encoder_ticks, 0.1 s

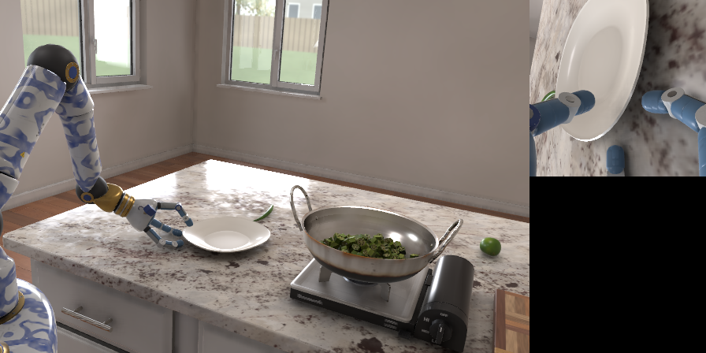R joints 42 33 7 129 -109 58 -20, 312 -422 27, -12 -87 -48, 8 47 -88, 56, tips 0 -31 146, 28 16 144, -39 20 145. Torso joints 543. Camera -829 -222 535, 90 -33 -28, -32 -94 7
2531,2429,2132,3518,808,2709,1824,56,0,-31,146,28,16,144,-39,20,145,543

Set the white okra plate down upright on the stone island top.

2510,2418,2145,3538,839,2720,1825,68,0,-33,145,30,17,146,-50,30,143,543
